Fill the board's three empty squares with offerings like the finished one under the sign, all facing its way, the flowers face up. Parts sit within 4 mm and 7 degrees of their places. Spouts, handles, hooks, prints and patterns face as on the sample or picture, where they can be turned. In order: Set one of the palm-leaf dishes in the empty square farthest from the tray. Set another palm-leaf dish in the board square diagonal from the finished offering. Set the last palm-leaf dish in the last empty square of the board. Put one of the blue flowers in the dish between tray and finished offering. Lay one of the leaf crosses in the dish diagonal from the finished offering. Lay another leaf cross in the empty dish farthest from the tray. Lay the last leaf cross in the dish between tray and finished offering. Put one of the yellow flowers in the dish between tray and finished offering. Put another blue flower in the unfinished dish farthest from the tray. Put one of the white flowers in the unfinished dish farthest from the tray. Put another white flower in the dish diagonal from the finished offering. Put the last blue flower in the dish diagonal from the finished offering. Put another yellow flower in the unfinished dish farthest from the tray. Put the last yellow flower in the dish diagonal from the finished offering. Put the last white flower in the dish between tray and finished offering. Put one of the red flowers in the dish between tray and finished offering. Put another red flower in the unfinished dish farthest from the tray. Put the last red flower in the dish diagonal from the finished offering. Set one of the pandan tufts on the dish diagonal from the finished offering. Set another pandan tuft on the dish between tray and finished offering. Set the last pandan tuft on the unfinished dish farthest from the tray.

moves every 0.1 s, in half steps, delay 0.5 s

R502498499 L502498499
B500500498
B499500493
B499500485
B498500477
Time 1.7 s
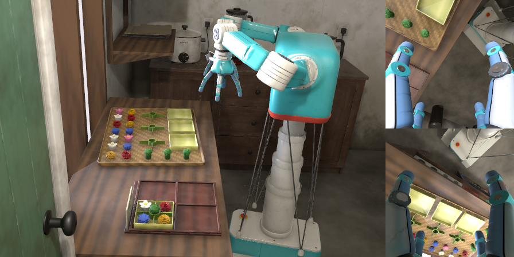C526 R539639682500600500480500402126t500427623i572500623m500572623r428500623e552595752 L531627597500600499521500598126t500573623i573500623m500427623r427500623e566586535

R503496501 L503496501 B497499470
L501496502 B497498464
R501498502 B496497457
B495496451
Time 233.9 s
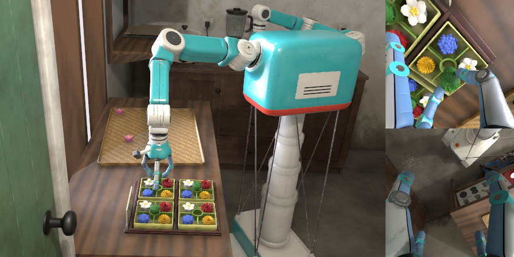C526 R584630731500600500406500466126t500427623i572500623m500572623r428500623e649594756 L480678532500600500400500500027t500521623i589500615m500481623r410500614e483586593

L501524497
L502528499
L500524500
L499518498
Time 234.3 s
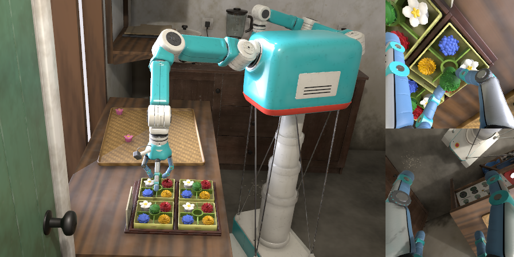C526 R584630731500600500406500466126t500427623i572500623m500572623r428500623e649594756 L480678531500600500400500500027t500521623i589500615m500481623r410500614e483586593

L499508498
L502502499
hold
hold
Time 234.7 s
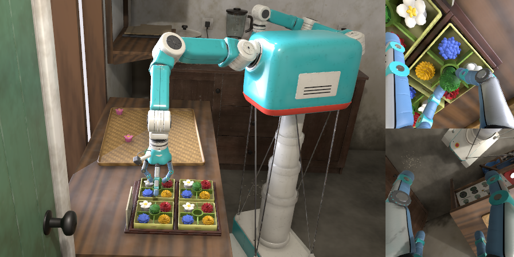C526 R584630731500600500406500466126t500427623i572500623m500572623r428500623e649594756 L480683531500600500400500500027t500521623i589500615m500481623r410500614e483589591

Lt500497499i503500498m500503499r498500498
Lt500499500i501500499m500501500r499500499
Lt500501500i501500500m500499500r499500500
Lt500502500m500498500r499500499
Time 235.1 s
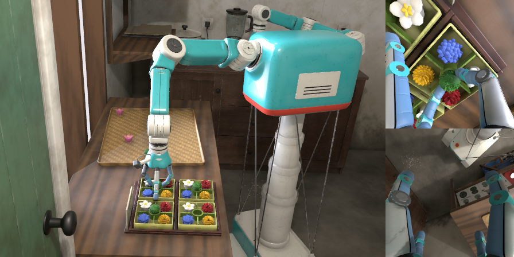C526 R584630731500600500406500466126t500427623i572500623m500572623r428500623e649594756 L480686531500600500400500500027t500521623i589500615m500481623r410500614e483590590

Lt500504500i499500501m500497500
Lt500505500i499500501m500496500
Lt500507500i504500497m500491500r496500497
Li505500496r495500496
Lr495500496
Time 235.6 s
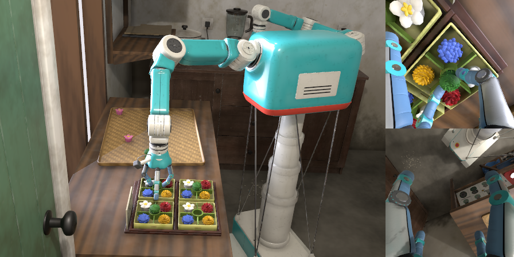C526 R584630731500600500406500466126t500427623i572500623m500572623r428500623e649594756 L480686531500600500400500500028t500522624i590500614m500480624r411500615e483591590

Li504500497
Li504500497r498500498
hold
L500494500
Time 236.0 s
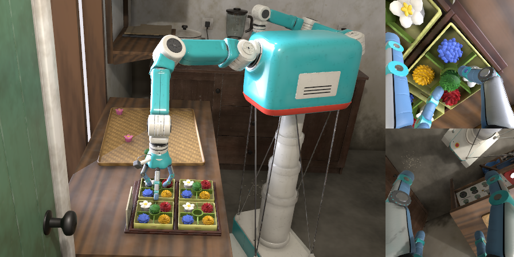C526 R584630731500600500406500466126t500427623i572500623m500572623r428500623e649594756 L480686531500600500400500500038t500527624i589500615m500476624r409500613e483590590

L500478500r498500498
L499462503r497500497
L495454525
L488456551
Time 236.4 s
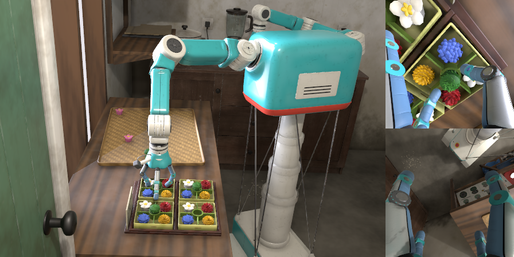C526 R584630731500600500406500466126t500427623i572500623m500572623r428500623e649594756 L480686531500600500400500500047t500530624i594500611m500470624r405500610e483590590

L481468576
L478482591502500499500
L478492595
L478496595
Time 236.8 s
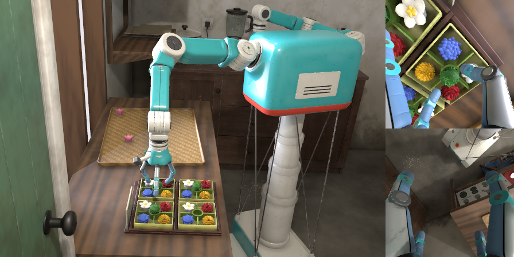C526 R584630731500600500406500466126t500427623i572500623m500572623r428500623e649594756 L480682531500600500400500500047t500530624i596500609m500470624r406500611e483588592

L478498595
L476498596
L476496596
L478496593
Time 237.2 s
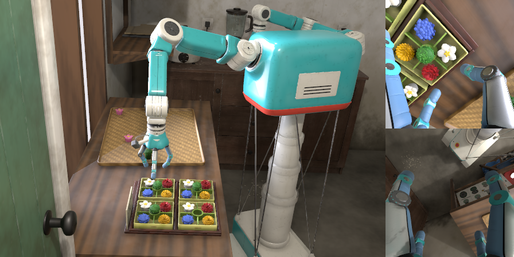C526 R584630731500600500406500466126t500427623i572500623m500572623r428500623e649594756 L476675546499600500400499500047t500530624i596500609m500470624r406500611e480577604

L481498584
L484498569
L487498552
L491498534
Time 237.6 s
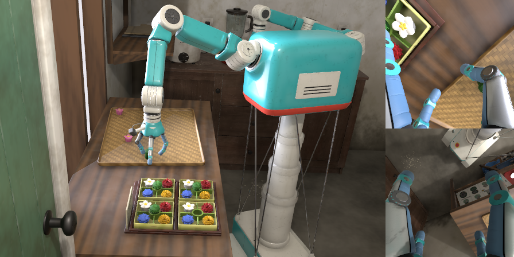C526 R584630731500600500406500466126t500427623i572500623m500572623r428500623e649594756 L471675568499600500400499500047t500530624i596500609m500470624r406500611e481568615

L497498515
L500498504
hold
hold
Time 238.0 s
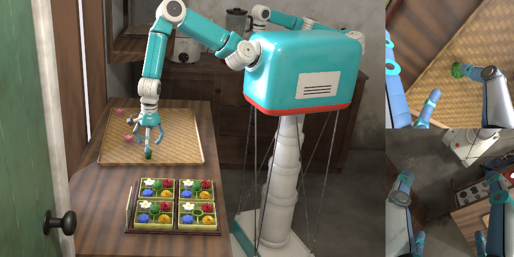C526 R584630731500600500406500466126t500427623i572500623m500572623r428500623e649594756 L466675586499600500400499500047t500530624i596500609m500470624r406500611e482562624

L500520496
L502542495
L503548494499500498500
L502544495
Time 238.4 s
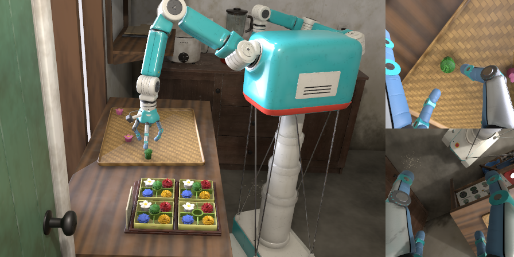C526 R584630731500600500406500466126t500427623i572500623m500572623r428500623e649594756 L465675591499600500400499500047t500530624i596500609m500470624r406500611e483561626

L501536497500500500500
L500524500
L500512500
hold
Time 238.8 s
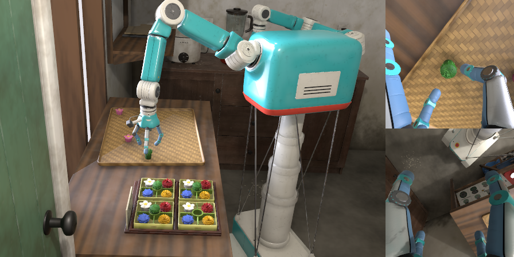C526 R584630731500600500406500466126t500427623i572500623m500572623r428500623e649594756 L465681591500600500400500500047t500530624i596500609m500470624r406500611e482564623

hold
hold
Lt500494499m500506499r498500498
hold
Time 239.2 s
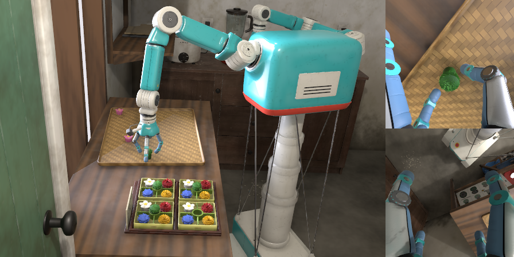C526 R584630731500600500406500466126t500427623i572500623m500572623r428500623e649594756 L465688590500600500400500500047t500530624i596500609m500470624r406500611e480569617

Lt500494500m500506500
Lt500495500m500505500
Lt500495500m500505500
Lt500495500m500505500
Lt500495500m500505500
Lt500499499m500502499
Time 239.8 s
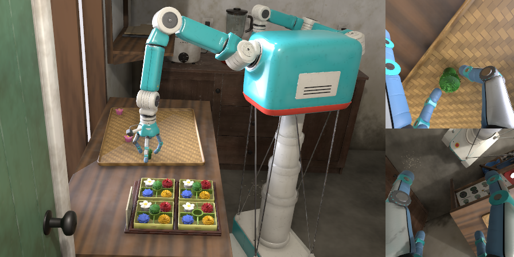C526 R584630731500600500406500466126t500427623i572500623m500572623r428500623e649594756 L465689590500600500400500500040t500526623i596500609m500473623r406500611e480569617

Lt500498499i498500502m500504498r499500499
Li497500503
L500488500t500496499m500505498r500500499
L500466500
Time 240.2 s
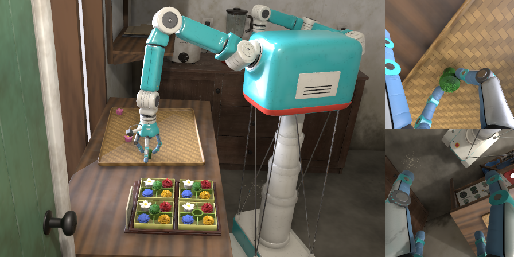C526 R584630731500600500406500466126t500427623i572500623m500572623r428500623e649594756 L465689590500600500400500500029t500521623i596500609m500478623r407500611e480569617

L507450487
L518442466
L529452440r498500498e508482498
L540472416
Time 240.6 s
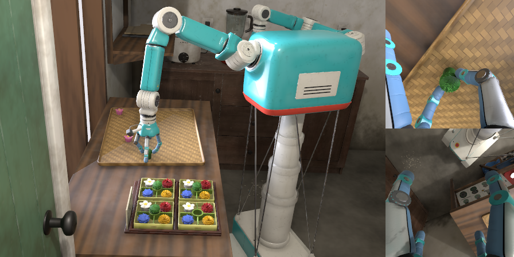C526 R584630731500600500406500466126t500427623i572500623m500572623r428500623e649594756 L465689590500600500400500500028t500521623i595500610m500479623r407500612e480569617

L549488404
L549496400
L549498400
L551500399
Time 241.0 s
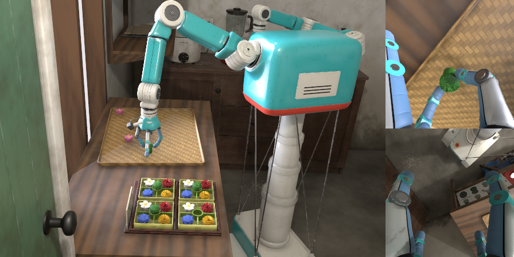C526 R584630731500600500406500466126t500427623i572500623m500572623r428500623e649594756 L467679587500600500400500500028t500520623i593500611m500479623r410500614e481564622

L551500399
L552500401
L550498402498500501500
L552498401
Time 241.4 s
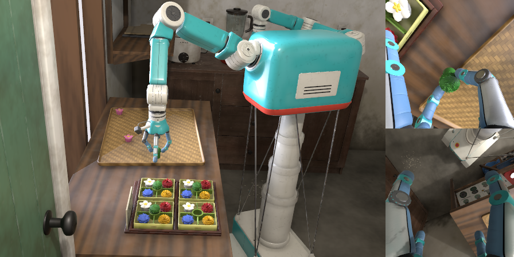C526 R584630731500600500406500466126t500427623i572500623m500572623r428500623e649594756 L477675567500600500400500500028t500520623i593500612m500479623r411500615e481567615

L550500402
L550500402
L551498399e539558428
L550500402499500503500e548560428
